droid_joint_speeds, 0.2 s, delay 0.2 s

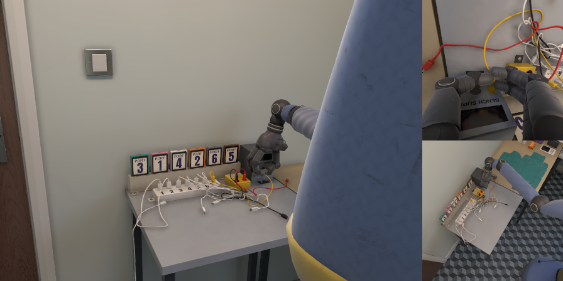R joints 37 19 47 48 -44 -92 -75, 821 -694 48, 10 22 -97, 30 92 24, 0, tips 0 -9 158, 15 5 158, -15 13 161. Torso joints 936. Base. Camera 48 349 602, 67 -67 -31, -70 -72 4

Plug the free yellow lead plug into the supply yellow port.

[0.00, -0.01, 0.02, 0.02, -0.01, -0.01, 0.00, 0.87, 0.000, -0.048, 0.011, 0.000, 0.049, 0.012, 0.000, 0.040, 0.011, 0.000, 0.000, 0.000, 0.00]
